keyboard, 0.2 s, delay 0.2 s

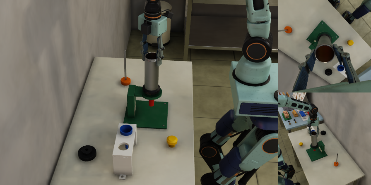R 48 830 1300, 0 100 -1, 78 -1 -62, 57. Base. Camera 1133, 0 61 79, 100 0 0

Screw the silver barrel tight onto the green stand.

> f1 w1 e12 x9
